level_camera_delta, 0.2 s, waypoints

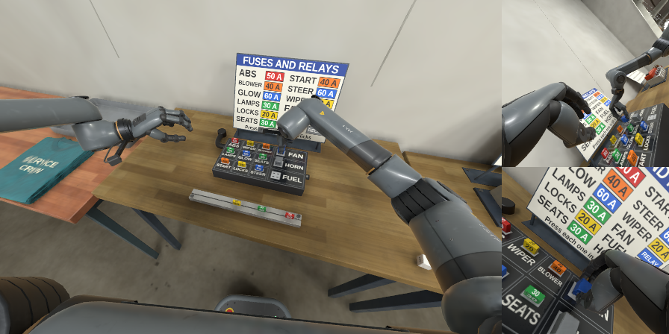R 125 503 536, 1 100 2, 22 -2 98, 21, tips 16 27 123, 25 65 124, 6 65 124, -13 42 56. L -205 352 443, 69 65 31, -58 76 -29, 25, tips 16 -26 123, 25 -67 125, 6 -68 124, -13 -40 66. Base. Camera 583, 0 76 65, 100 0 0

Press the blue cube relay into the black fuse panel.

R501517500499502500485t506539482i499482493m500479490r500500500 L500500500500500500501t500501500i500500500m500500500r500500499 B500500500
